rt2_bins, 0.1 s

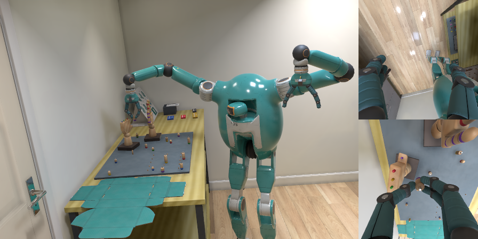R 243 -675 1073, -1 -1 -100, -40 92 -1, 9, tips 0 -13 145, 12 12 146, -12 14 147. L 368 348 1177, 0 0 -100, 0 -100 0, 126, tips 0 75 145, 12 -74 147, -12 -74 147. Base. Camera 1920 511 1560, -86 -44 -26, -43 90 -11

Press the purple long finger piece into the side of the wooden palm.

0 119 116 127 128 128 129 255 128 128 128 128 128 128 128 128 128 128 128 128 128 128 128 0 128 128 128 128 128 128 128 128 128 128 128 128
